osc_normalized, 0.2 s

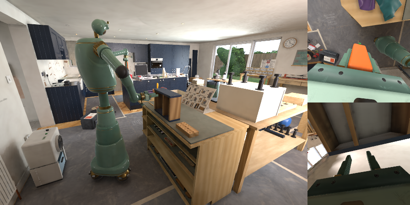R 442 -366 1109, 100 -1 1, 1 100 1, 46. L 424 607 1327, 1 -1 -100, -35 -94 0, 42. Base. Camera -72 -1423 1431, 40 86 -32, 90 -43 -1

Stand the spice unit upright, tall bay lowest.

[0.000, 0.000, -0.018, 0.000, 0.000, 0.000, 0.17, 0.000, 0.000, -0.017, 0.000, 0.000, 0.000, 0.42, 0.000, 0.000, 0.000]
